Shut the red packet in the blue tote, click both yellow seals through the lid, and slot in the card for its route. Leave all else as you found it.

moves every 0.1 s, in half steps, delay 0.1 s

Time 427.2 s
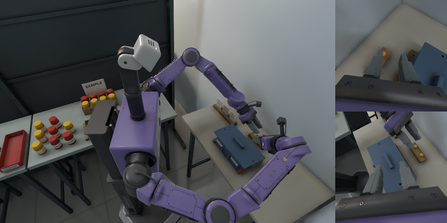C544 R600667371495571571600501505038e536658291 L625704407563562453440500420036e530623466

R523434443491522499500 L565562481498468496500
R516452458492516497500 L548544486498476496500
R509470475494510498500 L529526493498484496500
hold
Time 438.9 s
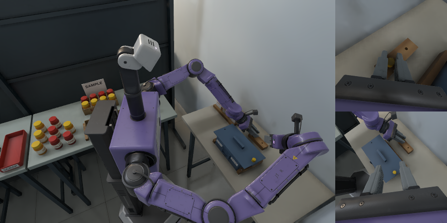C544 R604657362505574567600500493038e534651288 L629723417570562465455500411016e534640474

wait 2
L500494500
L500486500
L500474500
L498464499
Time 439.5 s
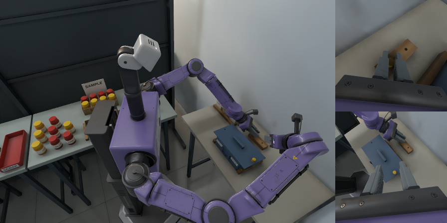C544 R604657362505574567600500493038e534651288 L629722417570562465455500411016e534639474

L493454500500502500500
L486446500
L468438501500506500500
L450434500500510500500
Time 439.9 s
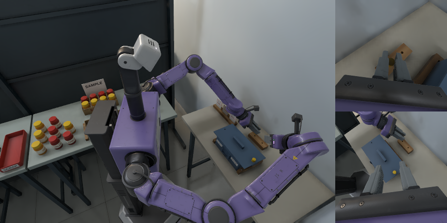C544 R604657362505574567600500493038e534651288 L628714417570562464454500411016e532632473

L425430501500514500500
L403432501500518500500
L387442500500520500500
L377458501500524500500
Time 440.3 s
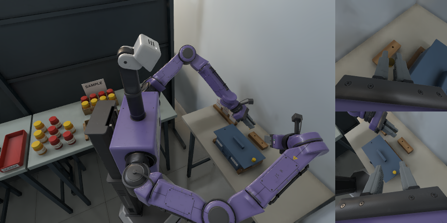C544 R604657362505574567600500493038e534651288 L612700418566562458446500416016e519618481

L373476501502524501500
L372492502501524503500
L385504501501522503500
L403512501499520502500
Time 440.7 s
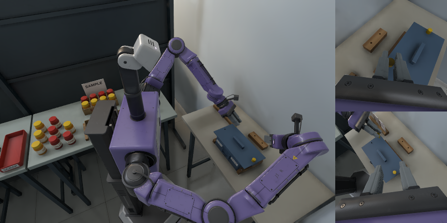C544 R604657362505574567600500493038e534651288 L593697418561562450436500423016e508615488

L433514500500514500500
L460516500500508500500
hold
hold
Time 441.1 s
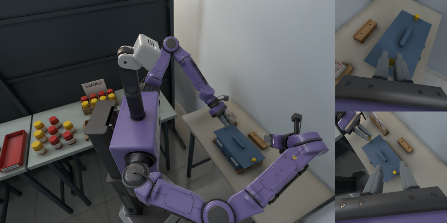C544 R604657362505574567600500493038e534651288 L581700418557562445430500428016e501617495

hold
hold
L500504500
L500508500
L499518502
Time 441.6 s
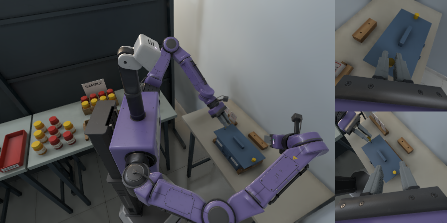C544 R604657362505574567600500493038e534651288 L581700418556562445430500428016e501617495

L499524502
L499534502e515528510
L500538500e517532511
L500540500e517536511
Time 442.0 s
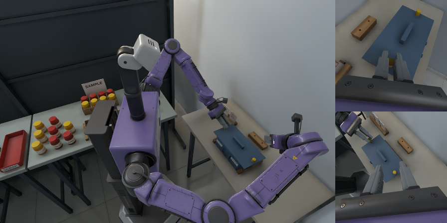C544 R604657362505574567600500493038e534651288 L581704418556562445430500428016e502621497

L500536500e513536513
L500526500e510530511
L499528502501500503500
hold
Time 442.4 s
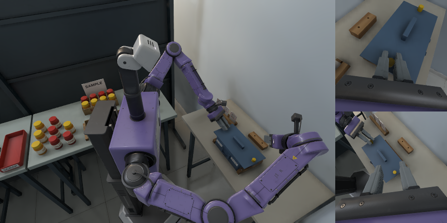C544 R603657362505574567600500493038e534651288 L581708418557561445430501428016e504626499

hold
hold
L500520500
L500508500
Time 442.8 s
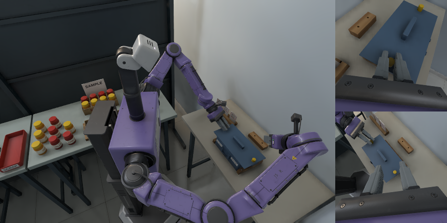C544 R603657361505574567600500493038e534651288 L581709418557560445430500428016e504628500

L500496500
L500492500
hold
hold
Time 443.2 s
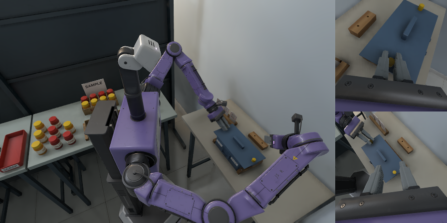C544 R604657362505574567600500493038e534651288 L581709418556562445430500428016e504625499

L497496501
hold
hold
L499498502500500500520
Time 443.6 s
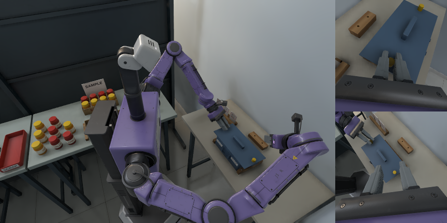C544 R604657362505574567600500493038e534651288 L581708418556562445430500428016e504624498

hold
hold
hold
L500500500
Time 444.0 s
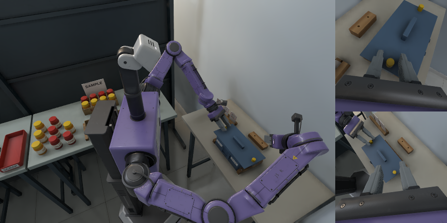C544 R604657362505574567600500493038e534651288 L581708418556562445430500428036e504624498

L500492500
L500482500
L504470505500502500500
L510464514500506500500
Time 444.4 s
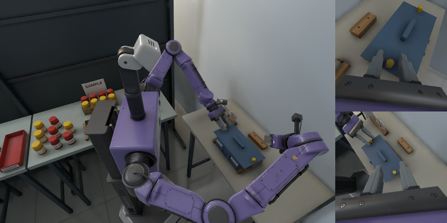C544 R604657362505574567600500493038e534651288 L581706418556562445430500428036e503623498

L521464533502512501500
L532470550502518501500
L545482570503522502500
L553496583503528502490
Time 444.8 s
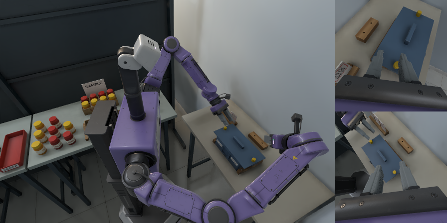C544 R604657362505574567600500493038e534651288 L585700424551563441425500434036e501616494

L558508590505530503500
L560514592505530503500
L553514583506528502500
L547514571504524501500
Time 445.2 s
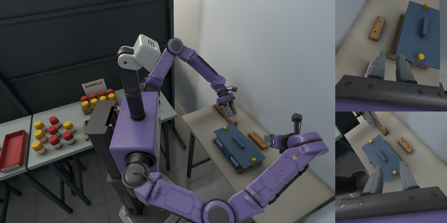C544 R604657362505574567600500493038e534651288 L595701440539565435414500448026e505616492

L533510552503518502500
L521508538502512501500
L511504519
hold
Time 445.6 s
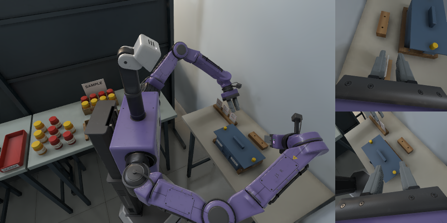C544 R604657362505574567600500493038e534651288 L601703449531567432409500458026e512622491

hold
L498498499500500500500
hold
hold
L500510500
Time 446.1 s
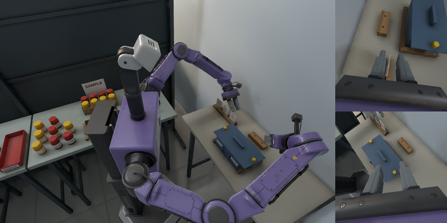C544 R604657362505574567600500493038e534651288 L601703450531567432409500458026e512622491

L501520498
L501536498
L501544498
L500542500
